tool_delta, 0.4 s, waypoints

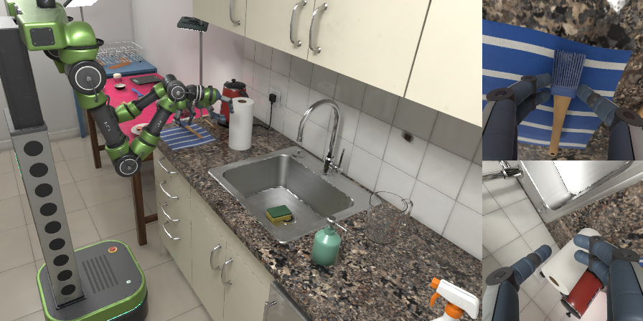R -30 620 1474, 62 72 30, -76 65 -1, 28, tips 0 -23 146, 12 22 147, -12 22 147. L -250 823 1803, 0 100 0, 77 0 64, 32, tips 0 26 145, 12 -22 147, -12 -23 146. Base. Camera 1774, 2 50 87, 100 -5 0

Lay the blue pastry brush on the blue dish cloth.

R447567522465505483501t500500500i500500500m500500500 L500500521500500500485t500493498i500507498m500506498 B500500500
